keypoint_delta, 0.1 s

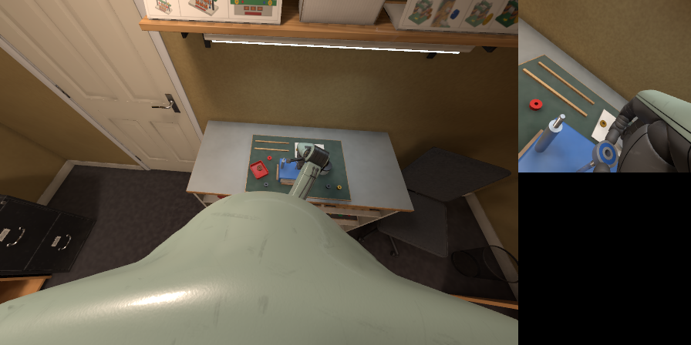R 207 767 479, 0 100 0, 9 0 100, 15, tips 22 33 129, 23 79 130, 8 54 76, -13 51 68. Camera 915, 0 88 47, 100 0 0

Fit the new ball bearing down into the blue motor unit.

R501509499501499515498499485t500508496i501490496m500499500r500500500
